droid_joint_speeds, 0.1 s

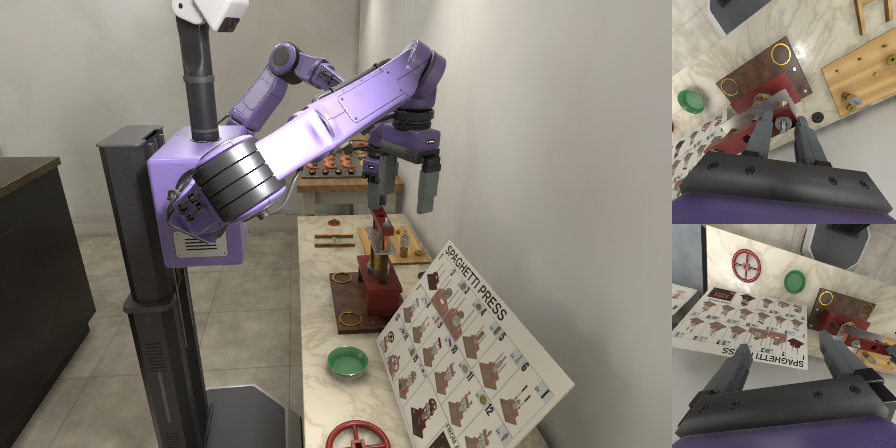R joints 148 59 61 99 -7 -137 65, 439 -312 412, 0 0 -100, -41 91 0, 94. L joints 146 4 43 94 -7 -77 30, 466 18 270, -1 0 -100, 66 75 0, 32. Torso joints 714. Base. Camera 229 -991 673, 12 90 -41, 99 -12 1

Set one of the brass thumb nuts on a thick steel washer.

[0.00, 0.00, 0.00, 0.00, 0.00, 0.00, 0.01, 0.00, 0.14, 0.03, 0.02, -0.14, 0.18, -0.29, 0.06, 0.66, 0.000, 0.000, 0.000, 0.00]
